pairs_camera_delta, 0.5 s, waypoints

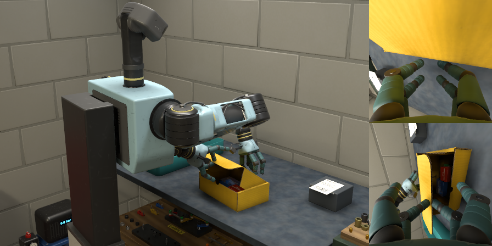R 115 147 1684, 72 35 60, -43 90 -1, 107, tips 19 -64 131, 19 58 132, -19 8 128, -19 -8 127. L 283 199 1849, 27 96 -5, -48 18 86, 24, tips 18 20 131, 19 -20 131, -19 -20 131, -19 20 131. Base. Camera 1669, -1 -95 -30

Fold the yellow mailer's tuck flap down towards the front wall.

R: position x=+9 y=+32 z=+15 rotation rx=-1.7 ry=-1.2 rz=+2.0 grip=-1 thumb thumb_x=+0 thumb_y=+0 thumb_z=+0 index index_x=+0 index_y=+0 index_z=+0 middle middle_x=+0 middle_y=-7 middle_z=-3 ring ring_x=+0 ring_y=+7 ring_z=-3 | L: position x=-5 y=+4 z=-2 rotation rx=-0.1 ry=+0.0 rz=+0.1 grip=+1 index index_x=+0 index_y=+0 index_z=+0 middle middle_x=+0 middle_y=+0 middle_z=+0 ring ring_x=+0 ring_y=+0 ring_z=+0
